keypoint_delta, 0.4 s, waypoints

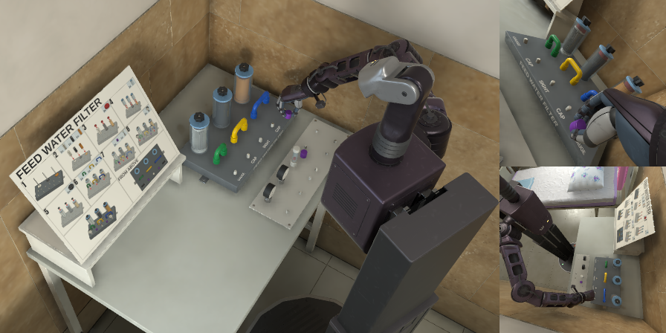R 215 1392 1253, 0 100 0, -98 0 19, 14, tips 13 24 105, 20 49 106, 5 53 105, -8 34 49, -18 34 45. Base. Camera 1475, 5 80 60, 100 -7 0

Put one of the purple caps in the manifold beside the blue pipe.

R453503489486500504514500498t501510497i499495499m500496499r500501499l500501499 B500500500
